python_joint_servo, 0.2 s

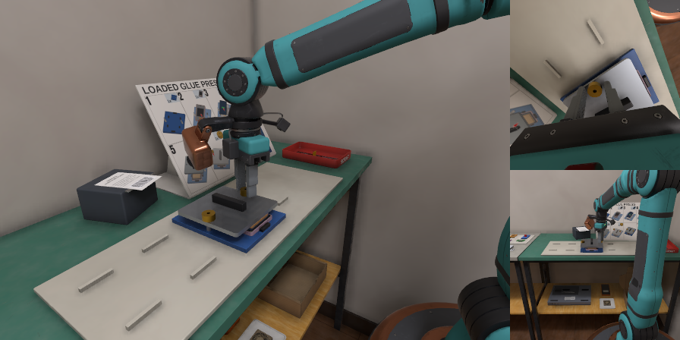R joints -7 -5 115 0 69 -51, 586 66 59, 0 0 -100, -85 52 0, 33. Camera 321 574 321, 40 -84 -36, -90 -43 -1
arm.servo_j([-0.126, -0.079, 2.013, -0.001, 1.202, -0.896])
arm.gripper.move(0.033)

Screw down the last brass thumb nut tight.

arm.servo_j([-0.125, -0.078, 2.012, 0.002, 1.203, -1.522])
